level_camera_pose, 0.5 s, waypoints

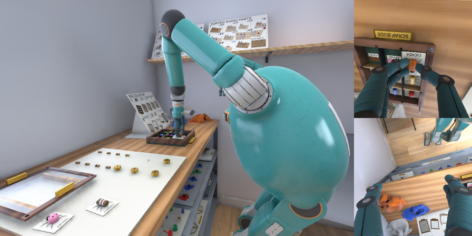R 323 54 1183, 0 100 0, -52 0 -86, 126, tips 0 -75 146, 12 74 147, -12 74 147. L 2 240 894, -1 99 13, -32 13 -94, 11, tips 0 14 146, 12 -15 147, -12 -15 147. Base. Camera 299, -1 17 98, 100 3 0
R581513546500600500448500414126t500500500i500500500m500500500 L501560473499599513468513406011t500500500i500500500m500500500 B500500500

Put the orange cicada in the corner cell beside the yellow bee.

L501562474501600507468508406000t500491496i500507498m500507497
